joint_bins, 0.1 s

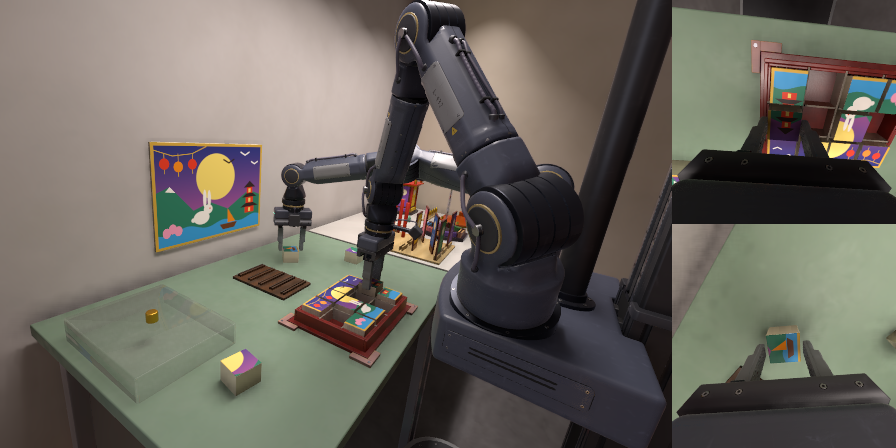R joints -10 89 25 24 -46 77 -114, 669 -16 46, 0 0 -100, -64 -77 0, 53. L joints -38 50 -14 118 -19 23 50, 351 37 61, 0 0 -100, -7 100 0, 45. Torso joints 542. Base. Camera 27 704 404, 53 -80 -27, -81 -58 10

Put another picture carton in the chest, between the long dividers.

128 128 128 128 128 128 128 124 128 130 127 128 128 125 128 99 128 128 128 128
